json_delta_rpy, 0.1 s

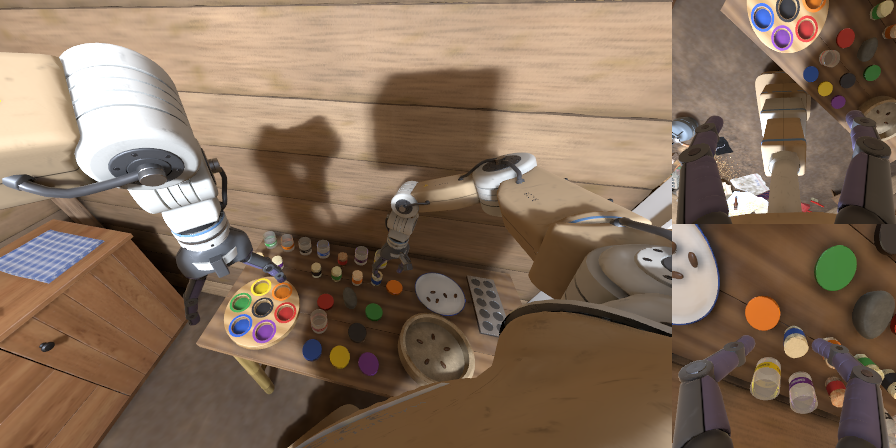R 380 -443 106, 0 0 -100, 31 95 0, 61, tips 0 -39 146, 0 38 147. L 347 -15 391, 0 0 -100, 0 -100 0, 126, tips 0 75 146, 0 -74 147. Base. Head -32 42. Camera 87 -48 743, 63 -39 -67, -53 -85 0

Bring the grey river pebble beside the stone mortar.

{"right": {"position": {"x": 0.3, "y": -0.1, "z": -0.2}}, "left": {"position": {"x": 0.4, "y": -0.1, "z": -0.1}}, "base": {"forward": 3.9, "left": 27.5, "turn_left": -0.2}}
